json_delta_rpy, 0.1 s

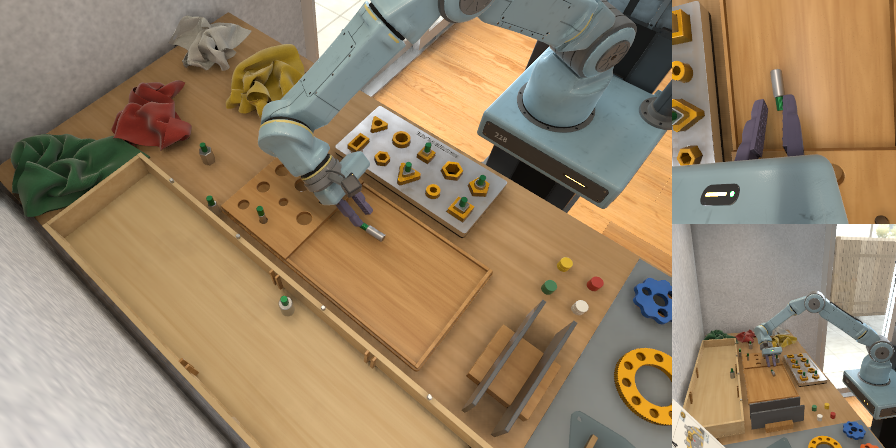R 609 -105 52, -8 71 -70, 99 10 -1, 19. Base. Camera 918 157 737, -35 -36 -87, -68 73 -3

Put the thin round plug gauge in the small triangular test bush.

{"arm": {"position": {"x": -0.9, "y": 0.0, "z": -4.0}}}
